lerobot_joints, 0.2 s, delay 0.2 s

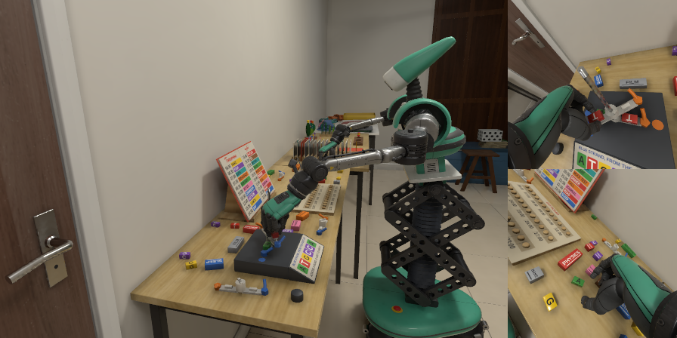R joints 54 79 -59 126 -111 46 -154, 448 -202 70, -7 16 -98, 90 43 1, 25, tips 15 19 124, 15 74 125, 6 44 74, -10 40 66, -21 39 60. L joints 62 80 -53 47 95 -50 1, 492 734 104, 10 -15 -98, -81 -58 1, 6, tips 16 -32 124, 16 -61 126, 7 -44 67, -10 -42 59, -22 -41 54. Torso joints 212. Base. Camera 253 1570 519, 32 -91 -25, -95 -32 -4
{"right_j1.pos": 54.3, "right_j2.pos": 79.1, "right_j3.pos": -58.9, "right_j4.pos": 126.1, "right_j5.pos": -110.6, "right_j6.pos": 45.7, "right_j7.pos": -153.5, "right_grip.pos": 26, "right_thumb_x.pos": 15.0, "right_thumb_y.pos": 18.8, "right_thumb_z.pos": 124.4, "right_index_x.pos": 15.2, "right_index_y.pos": 74.2, "right_index_z.pos": 125.2, "right_middle_x.pos": 6.2, "right_middle_y.pos": 43.6, "right_middle_z.pos": 74.3, "right_ring_x.pos": -9.7, "right_ring_y.pos": 40.2, "right_ring_z.pos": 65.6, "right_little_x.pos": -21.4, "right_little_y.pos": 38.8, "right_little_z.pos": 59.7, "left_j1.pos": 62.4, "left_j2.pos": 80.1, "left_j3.pos": -53.0, "left_j4.pos": 47.5, "left_j5.pos": 95.5, "left_j6.pos": -49.6, "left_j7.pos": 0.6, "left_grip.pos": 6, "left_thumb_x.pos": 15.7, "left_thumb_y.pos": -31.5, "left_thumb_z.pos": 124.1, "left_index_x.pos": 15.9, "left_index_y.pos": -60.9, "left_index_z.pos": 125.8, "left_middle_x.pos": 6.5, "left_middle_y.pos": -44.5, "left_middle_z.pos": 66.6, "left_ring_x.pos": -10.0, "left_ring_y.pos": -41.6, "left_ring_z.pos": 59.1, "left_little_x.pos": -21.9, "left_little_y.pos": -41.0, "left_little_z.pos": 53.8, "t1.pos": 211.6, "forward.pos": 0.0, "left.pos": 0.0, "turn_left.pos": 0.0}

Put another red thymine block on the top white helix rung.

{"right_j1.pos": 54.3, "right_j2.pos": 79.1, "right_j3.pos": -58.9, "right_j4.pos": 126.1, "right_j5.pos": -110.6, "right_j6.pos": 45.7, "right_j7.pos": -153.5, "right_grip.pos": 26, "right_thumb_x.pos": 15.1, "right_thumb_y.pos": 18.8, "right_thumb_z.pos": 124.4, "right_index_x.pos": 15.2, "right_index_y.pos": 73.7, "right_index_z.pos": 125.2, "right_middle_x.pos": 6.2, "right_middle_y.pos": 43.7, "right_middle_z.pos": 74.5, "right_ring_x.pos": -9.8, "right_ring_y.pos": 40.2, "right_ring_z.pos": 65.7, "right_little_x.pos": -20.7, "right_little_y.pos": 38.9, "right_little_z.pos": 59.1, "left_j1.pos": 61.8, "left_j2.pos": 79.3, "left_j3.pos": -52.8, "left_j4.pos": 46.5, "left_j5.pos": 96.4, "left_j6.pos": -48.7, "left_j7.pos": -0.6, "left_grip.pos": 0, "left_thumb_x.pos": 16.0, "left_thumb_y.pos": -36.0, "left_thumb_z.pos": 123.1, "left_index_x.pos": 16.5, "left_index_y.pos": -56.2, "left_index_z.pos": 124.6, "left_middle_x.pos": 6.5, "left_middle_y.pos": -44.5, "left_middle_z.pos": 66.8, "left_ring_x.pos": -10.1, "left_ring_y.pos": -41.6, "left_ring_z.pos": 59.1, "left_little_x.pos": -21.6, "left_little_y.pos": -41.0, "left_little_z.pos": 53.9, "t1.pos": 211.6, "forward.pos": 0.0, "left.pos": 0.0, "turn_left.pos": 0.0}
